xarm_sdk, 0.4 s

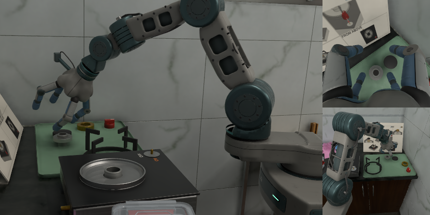R 735 -255 104, 56 -27 -78, -81 -40 -44, 101, tips 0 -60 157, 60 0 158, 0 60 158, -60 0 157. Base. Camera 558 975 453, -11 -96 -26, -99 10 5
arm.set_servo_cartesian([735.0, -255.3, 104.0, -150.8, -26.2, -77.5])
arm.set_gripper_position(534)
arm.move_thumb(0.0, -59.9, 157.3)
arm.move_index(59.8, 0.0, 157.7)
arm.move_middle(0.0, 59.9, 157.6)
arm.move_ring(-60.1, 0.0, 157.1)
base.move(0.0, 0.0, 0.0)

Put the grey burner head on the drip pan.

arm.set_servo_cartesian([734.9, -255.3, 77.3, -150.9, -26.2, -77.4])
arm.set_gripper_position(535)
arm.move_thumb(0.0, -59.7, 157.4)
arm.move_index(60.1, 0.0, 157.7)
arm.move_middle(0.0, 60.3, 157.6)
arm.move_ring(-60.4, 0.0, 157.1)
base.move(0.2, 0.0, 0.0)
